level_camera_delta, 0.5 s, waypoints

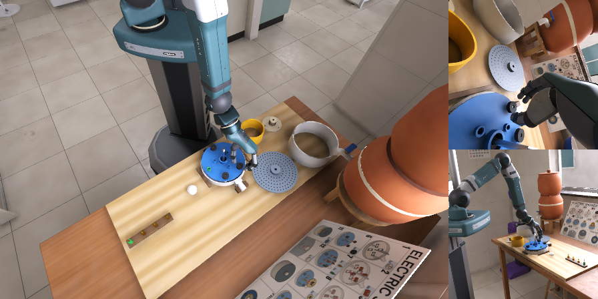R 69 660 344, -15 94 -30, 89 0 -46, 32, tips 15 23 125, 24 70 125, 6 71 125. Base. Camera 748, 1 86 52, 100 -2 0

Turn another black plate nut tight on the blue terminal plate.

R500517503500500500499t500500500m500500500
